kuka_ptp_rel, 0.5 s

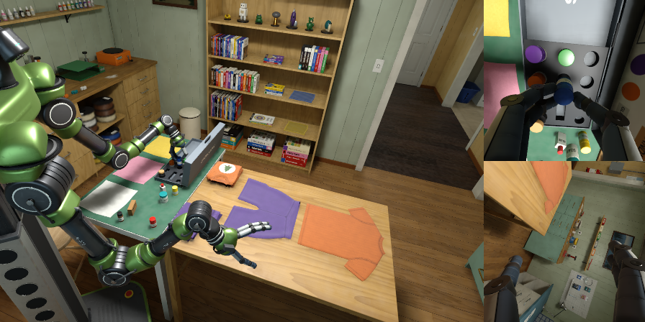R joints 18 12 123 -12 -100 -20, 624 -416 1121, 91 -27 -31, 38 26 89, 126, tips 0 -75 146, 12 74 147, -12 74 147. L joints 34 26 78 39 -93 107, 582 469 897, 0 0 -100, 71 -70 0, 20, tips 0 19 145, 12 -19 146, -12 -15 147. Torso joints 658. Base. Camera 274 -916 1895, 38 72 -58, 90 -43 6

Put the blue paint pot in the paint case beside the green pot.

L: PTP_REL {A1 0.03, A2 -0.49, A3 -1.79, A4 -0.04, A5 1.74, A6 -1.47}
L: GRIP(4.8)
